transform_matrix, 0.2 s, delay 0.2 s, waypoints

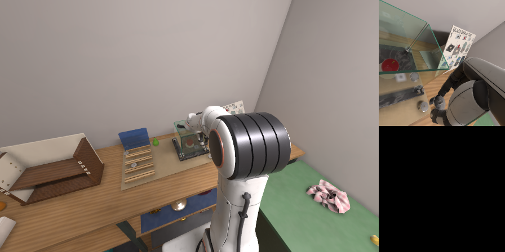R 575 -198 192, -7 -14 -99, 66 -75 6, 18, tips 21 37 177, 22 90 178, 9 62 90, -14 58 80, -31 59 73. Base. Camera 23 126 791, 76 -28 -59, -35 -94 0
matrix: 0.752 0.656 -0.067 0.575 0.645 -0.752 -0.136 -0.198 -0.140 0.060 -0.988 0.192; gripper: 0.018; thumb: 0.021 0.037 0.177; index: 0.022 0.090 0.178; middle: 0.009 0.062 0.090; ring: -0.014 0.058 0.080; little: -0.031 0.059 0.073
base: 0.000 0.000 0.000

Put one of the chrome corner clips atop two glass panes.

matrix: 0.718 0.693 -0.064 0.624 0.682 -0.719 -0.132 -0.238 -0.138 0.051 -0.989 0.252; gripper: 0.003; thumb: 0.023 0.057 0.172; index: 0.025 0.071 0.172; middle: 0.009 0.063 0.090; ring: -0.015 0.061 0.079; little: -0.030 0.059 0.073
base: 0.000 0.000 0.001
